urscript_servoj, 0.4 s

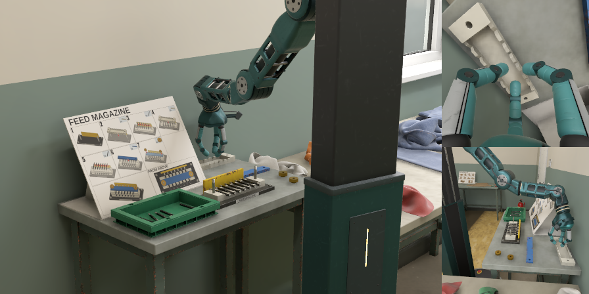R joints -3 37 49 -34 -62 -121, 619 -21 56, 0 0 -100, -69 72 0, 26, tips 0 -21 153, 18 11 152, -18 10 153. Torso joints 836. Base. Camera -1384 1126 707, 83 -49 -27, -51 -86 0
servoj([-0.0605, 0.6428, 0.8632, -0.5865, -1.0883, -2.1076])
rq_move(211)
set_thumb([0.000, -0.021, 0.153])
set_index([0.018, 0.011, 0.152])
set_middle([-0.018, 0.010, 0.153])
set_torso([0.836])
set_base([0.000, 0.000, 0.0000])

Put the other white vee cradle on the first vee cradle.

servoj([-0.0609, 0.6449, 0.8417, -0.5936, -1.0712, -2.0941])
set_index([0.019, 0.011, 0.152])
set_middle([-0.018, 0.011, 0.153])
set_base([0.000, 0.000, -0.0001])
